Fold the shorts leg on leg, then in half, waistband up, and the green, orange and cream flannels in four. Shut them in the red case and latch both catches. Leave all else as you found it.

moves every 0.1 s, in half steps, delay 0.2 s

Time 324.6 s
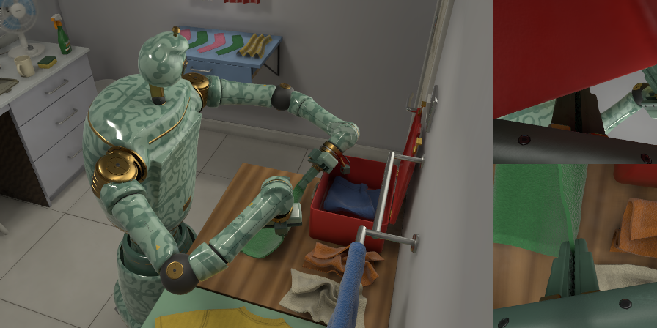C538 R517732467511594533599490496003e454706413 L533728513432554451517446417003e525696596

R491494505501502483500 L494496502489500474500
R491494505501502483500 L492496503489500474500
R491496503501502483500e477522495 L493496504489500474500
R487502504499500485500 L490502508492500477500e492494534
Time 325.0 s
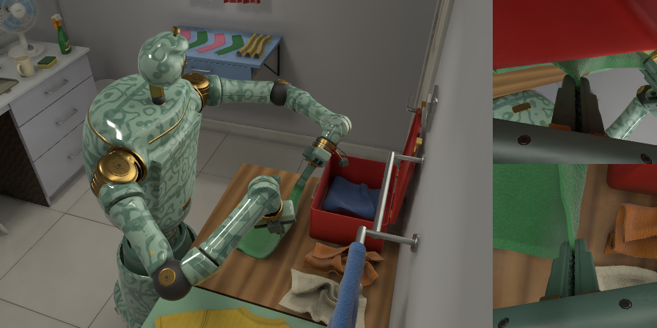C538 R516731468523592533597477495003e450709411 L532728513444562446505437422003e524696603

R481508506499500490500 L484508508494500481500
R475512508499500492500 L476512510492500484500
R470518512501502491500 L469518514492500484500
R466522513501502491500 L465522516492500484500
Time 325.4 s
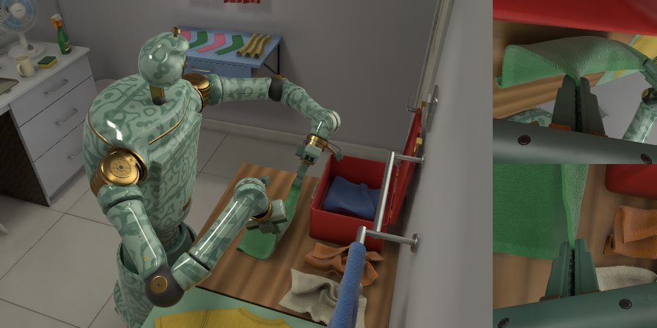C538 R512732469532589532595468495003e445714410 L529729515455568442495433426003e522695610

R466524511499500490500 L465526516492502484500
R466526511499500492500 L467526515494502483500
R468526511501500491500 L469524514495500485500
R470526512501500491500 L470526512494500487500
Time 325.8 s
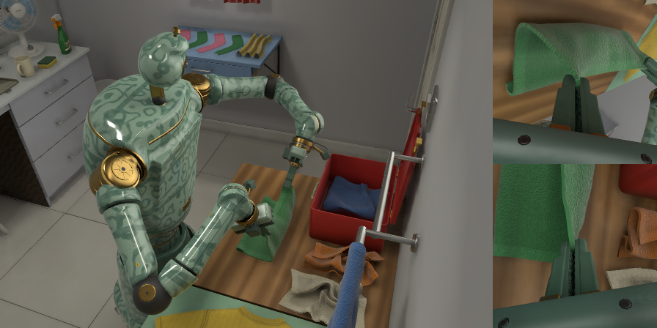C538 R505737471539586532592461494003e437719409 L522735518464570438485430430003e517698619

R470526512500500494500 L470528512495500491500
R472528511500500494500e461522504 L472530511497500492500
R472530511500500494500 L472532511497500492500
R473530509500502494500 L472532511498502494500
